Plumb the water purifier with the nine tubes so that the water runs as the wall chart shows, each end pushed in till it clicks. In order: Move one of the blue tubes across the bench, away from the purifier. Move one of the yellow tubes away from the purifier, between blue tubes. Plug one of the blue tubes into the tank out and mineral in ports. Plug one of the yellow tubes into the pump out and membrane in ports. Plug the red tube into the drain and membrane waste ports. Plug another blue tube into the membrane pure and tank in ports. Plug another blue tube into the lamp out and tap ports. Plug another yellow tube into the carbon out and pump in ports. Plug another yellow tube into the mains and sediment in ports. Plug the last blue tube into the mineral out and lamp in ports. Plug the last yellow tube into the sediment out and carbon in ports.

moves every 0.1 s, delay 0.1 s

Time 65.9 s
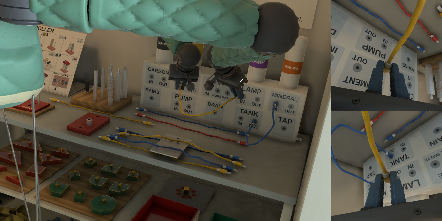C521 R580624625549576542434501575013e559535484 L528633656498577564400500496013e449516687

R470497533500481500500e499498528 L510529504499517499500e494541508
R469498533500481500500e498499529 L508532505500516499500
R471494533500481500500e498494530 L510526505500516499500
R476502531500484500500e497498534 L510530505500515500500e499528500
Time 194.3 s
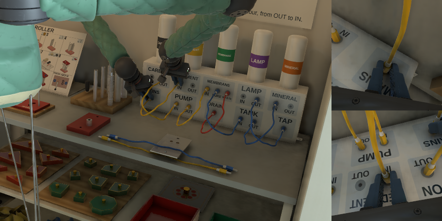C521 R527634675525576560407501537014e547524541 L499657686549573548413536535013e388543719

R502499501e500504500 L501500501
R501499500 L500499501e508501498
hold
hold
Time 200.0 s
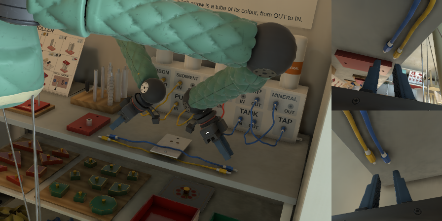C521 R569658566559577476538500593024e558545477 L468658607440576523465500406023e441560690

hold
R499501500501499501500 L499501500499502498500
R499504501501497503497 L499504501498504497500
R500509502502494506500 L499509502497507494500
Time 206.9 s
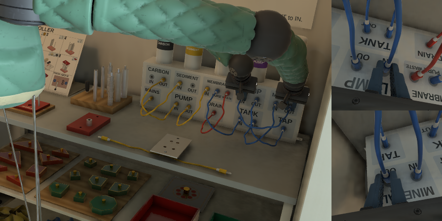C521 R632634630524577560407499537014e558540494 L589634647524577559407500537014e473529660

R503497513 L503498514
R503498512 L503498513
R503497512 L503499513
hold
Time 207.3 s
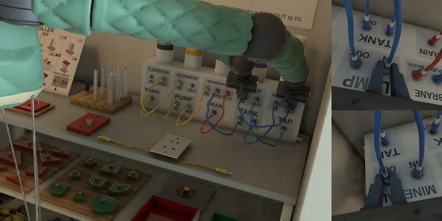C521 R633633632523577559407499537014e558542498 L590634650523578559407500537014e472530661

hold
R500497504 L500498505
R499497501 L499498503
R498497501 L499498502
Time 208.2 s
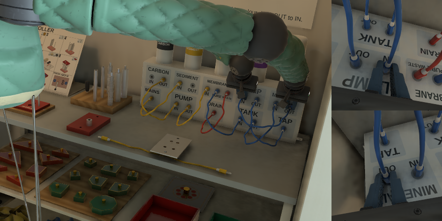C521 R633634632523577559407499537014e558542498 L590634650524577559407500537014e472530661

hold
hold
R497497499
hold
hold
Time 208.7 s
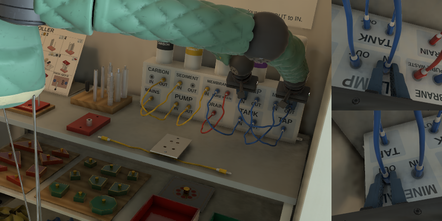C521 R633634632523577560407499537014e558542497 L590634650524577559407500537014e472530661

hold
R497497499500500500510 L498498499500500500510
hold
hold
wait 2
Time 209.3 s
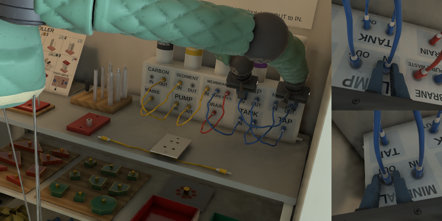C521 R633634632523577560407499537024e558542497 L590634650524577559407500537014e472530661

hold
hold
R497495499500500499500 L497495500
R496490497 L496491498
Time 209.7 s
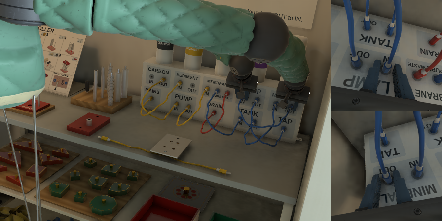C521 R633633632523577560407499537024e558542497 L590633649524577559407500538024e472530661

R493484490500502499500 L491486493501498499500
R488479480500506500500 L482482485501496499500
R484481474500510500500e502473489 L471483483500493500500
R483488475499513500500 L460489486500489500500
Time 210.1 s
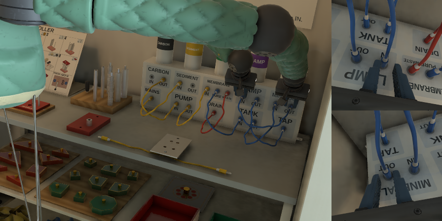C521 R630629627526577559409499541024e559535491 L586629646523577560406500535024e471525662

R482495478499514500500e500485498 L451496489500486500500
R483499478499515500500e500504488 L447499489499484501500
R483500476500516500500 L446498488499483501500
R481499473500518500500 L445497486500482501500
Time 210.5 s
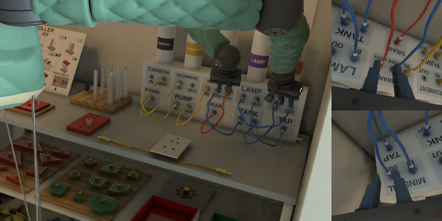C521 R623626617538577552419500559024e559524483 L566626640511577563401501517024e467522668

R478498471500519500500 L443499484500482501500
R477496472500518500500 L444498485500482500500
R476497473500518500500 L444498485500482500500
R475498474499519500500e500507495 L444499485500482501500
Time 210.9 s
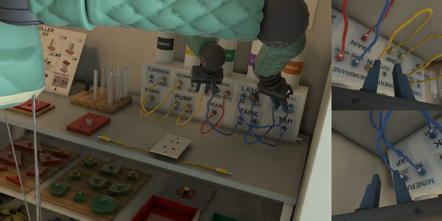C521 R615625605550576541437499578024e559527471 L544626634495577564400501492024e463521674

R475499474499519500500e500504498 L446499484500483501500
R475499474499518500500 L447500484500482501500
R474501473500518500500 L449501483500482501500e494512507
R473503473500519500500 L449503482500482501500e499501501
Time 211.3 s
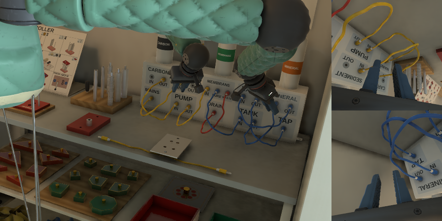C521 R605625594559577525461500592024e558529465 L521625628480577561406501467024e458524679

R472507474499519500500 L451507481499483501500e499497501
R470511473499519500500 L450511480499482501500e498509502
R470515475499518500500e500515507 L452515481500482501500
R468519475499519500500e501515510 L452520481500482500500
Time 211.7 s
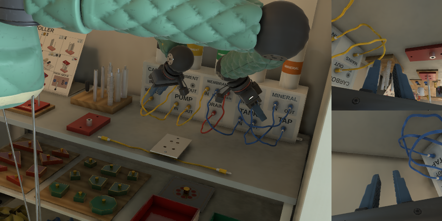C521 R593628582564576508488500599024e557533463 L500628621465577553417500445024e456523681

R468523477500518500500e500520511 L455524481500483500500
R466530475499518500500e500526511 L454530480499483501500
R467528476499518500500e499525512 L458528479500483500500
R466532476500518500500e498530512 L457532478500483500500
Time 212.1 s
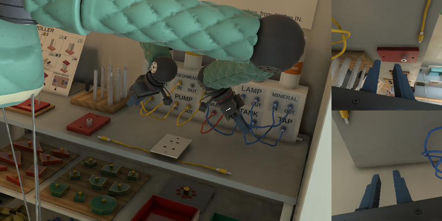C521 R580638572564576490515500599024e557539465 L481639613452577543434500425024e453534685

R468529478500517500500e498527511 L462529481500485500500
R470530480500515500500e498527511 L464530483499486500500e485540506
R479524486499511500500e498522510 L475524488499490500500e484538506
R489518494e498516509 L488518494499495500500
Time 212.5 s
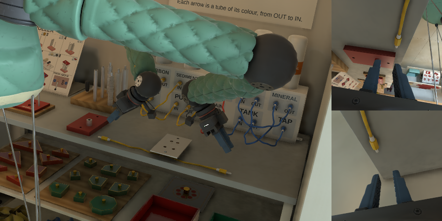C521 R566652563559577475539499592024e556550467 L464652605444577531452500412024e448549687

R496510499500501500500e499509507 L496511499
hold
hold
R499498500
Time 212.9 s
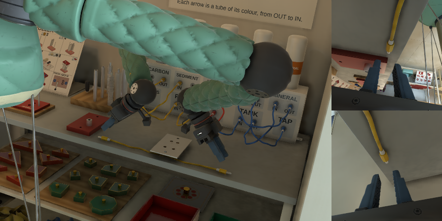C521 R564658561558576472543500590024e556554468 L461658603442577528456499410024e446556688

hold
hold
R498505501500499500500 L499505500500497500500
R498512501500498500500 L499513500501494500500
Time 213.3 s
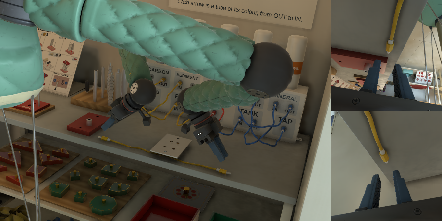C521 R564657561558577472543500590024e556554468 L461658603442577528456499410024e446555688

R498519501500497500500 L499520500501494500500
R498522501500497500500e498513510 L499523500500496500500
R498518500e499509511 L499518500
R498510500e499507508 L499511500500499499500
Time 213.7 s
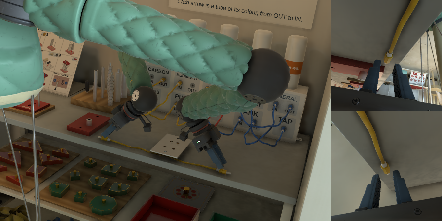C521 R564666561559577474540500592024e555558470 L461666603440576524463500407024e444561687

R498504501 L498505500
R498500500
hold
R498499500500500500477 L499499500500500500477
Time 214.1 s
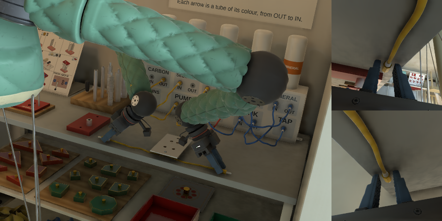C521 R564669561559577474540500592024e555560471 L461669603440577523464500407024e444563687

hold
hold
R499498500
hold
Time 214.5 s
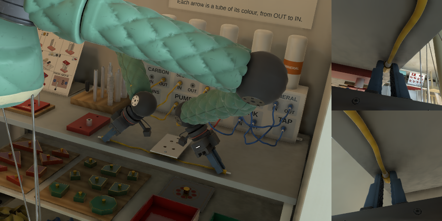C521 R563669561559577474540500592013e555560471 L461669603440577523464500407013e444563687

hold
hold
hold
L499498500
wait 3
L499499499500500500510
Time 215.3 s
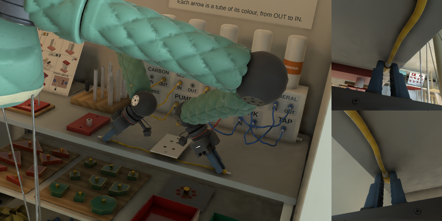C521 R563669561559577474540500592013e555560471 L461669603440577523464500407013e444563687

L499500499500500500506
L499501499
L499503500
L499502500
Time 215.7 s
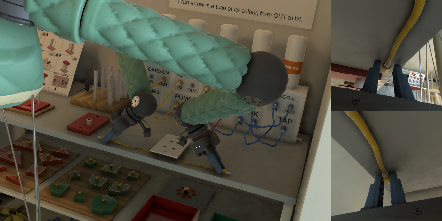C521 R563669561559577474540500592013e555560471 L462669603440576523464500407023e445563686

L499502500500500499477
hold
hold
hold
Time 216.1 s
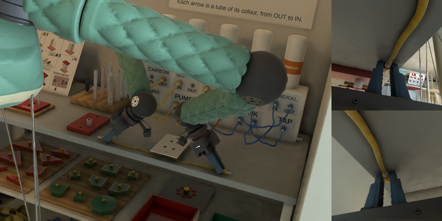C521 R563669561559577475540500592013e555560471 L462669602440576523464500407013e445564686

hold
hold
R498496498 L498498499
R497494495 L496495496
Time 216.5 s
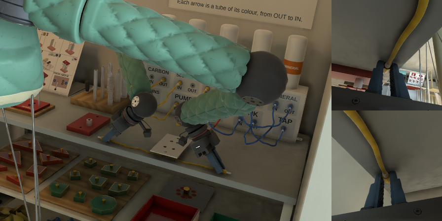C521 R563669561559577474540500592013e555560471 L462669602440576523464500407013e445564686

R494494488 L494494488500500500500
R492496482 L491495481
R491498477 L490497478
R490498478e499498488 L491498479
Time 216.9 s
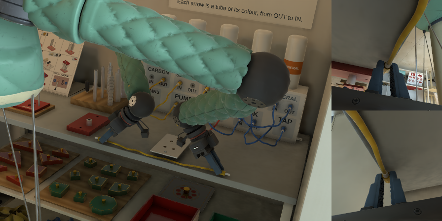C521 R561668555559577475540500592013e555559466 L459668597440577523464500407013e446564684

R492498483 L492499483
R494498489 L493499488
hold
R498499498
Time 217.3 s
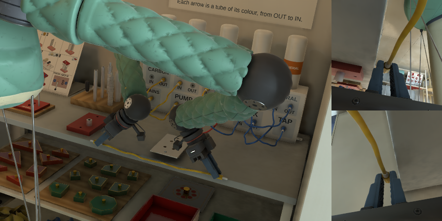C521 R558667549559577475540500592013e554558460 L456668590440577523464500407013e449567681

L499499500
hold
hold
hold
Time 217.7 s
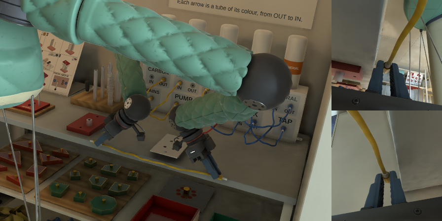C521 R558667549559577474540500592013e554558460 L457668590440577523464500407013e449567681

hold
hold
hold
R499492500 L498493500
R499484500 L498485500
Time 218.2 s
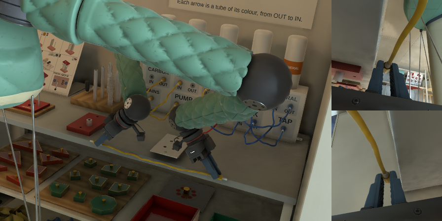C521 R558667549559577474540500592013e554558460 L456668590440577523464500407013e449567681

R499473500e502487498 L499473500
R499463501e503481497 L499464501
R499456504500499500500e502481496 L499458503500501500500
R498455508499497500500e503480497 L499456507500503501500
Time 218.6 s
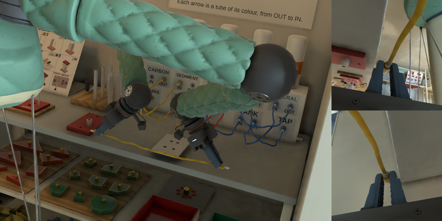C521 R558655549559577475539500592013e554552457 L457655590440577523464500407013e449561683

R498460519499492500500e504482507 L501460519500509500500
R497467532500486500500e505483516 L503467531500514500500
R497470541500483499500e506483521 L505471537500517501500
R497473543500482499500e505487521 L506474539500518501500
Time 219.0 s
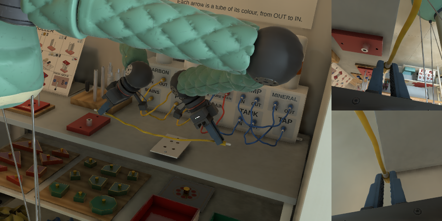C521 R558639559562577484525500597013e556544458 L458640600445577532450500413013e447548688

R496477543500481500500e504488522 L506477538500518500500
R495478542500481500500e504486522 L507478538501518500500
R493481542500482500500e503490524 L507482536501518500500
R493484543501481500500e502491525 L509485536500519499500
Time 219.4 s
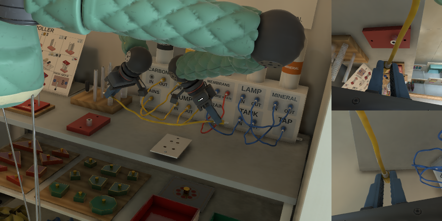C521 R557630577564577501498501600013e558537466 L462630616455576546429500430013e442534694

R492488544501481500500e502492526 L510488536500519499500
R490491544500481500500e502494526 L510491536500518500500
R489494544500482500500e501498527 L512494536500518500500
R489496544500482500500e501500525 L513496535500518500500
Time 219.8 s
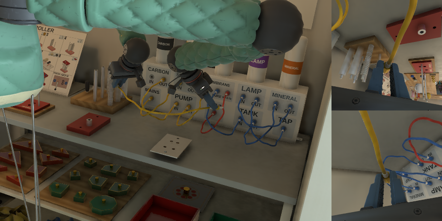C521 R554626596562577519470501595013e559533476 L467626631469577556412499452013e436524699

R487499545500481500500e500500529 L514498534501519499500
R486500545501481500500e499500531 L514500533501519499500
R485499544501482500500e499497530 L516499532500518499500
R483502544500481501500e498500531 L516502532500518500500
